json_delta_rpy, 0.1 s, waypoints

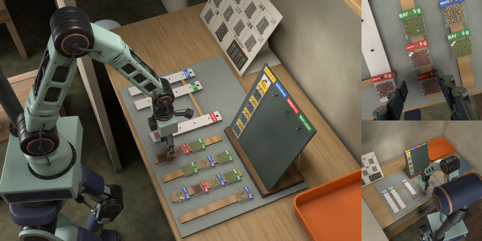R 388 92 73, 0 1 -100, 30 -95 -1, 57. Base. Camera 416 -723 1303, 2 60 -80, 100 -7 -3

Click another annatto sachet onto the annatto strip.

{"arm": {"position": {"x": 0.8, "y": -12.5, "z": -7.4}, "rotation": {"roll": 0.1, "pitch": 0.0, "yaw": 0.7}}, "base": {"forward": -0.2, "left": 0.0, "turn_left": 0.0}}
